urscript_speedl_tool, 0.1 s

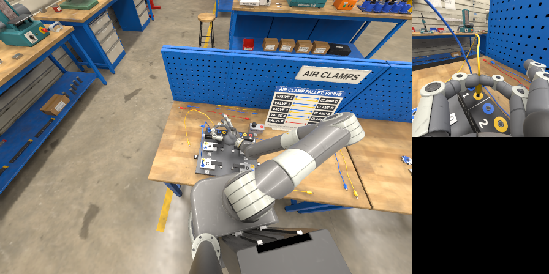R 58 766 544, -74 7 66, 67 2 75, 0, tips 0 -13 159, 30 95 176, 0 6 162, -30 94 176. Base. Camera 895, 0 85 52, 100 0 0

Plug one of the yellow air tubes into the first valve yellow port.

speedl(in_tool([-0.023, 0.002, 0.019, 0.00, 0.00, 0.00]), a=5)
rq_move(255)
set_thumb([0.000, 0.000, 0.000])
set_index([0.000, 0.000, 0.000])
set_middle([0.000, 0.000, 0.000])
set_ring([0.000, 0.000, 0.000])
set_base([0.000, 0.000, 0.00])
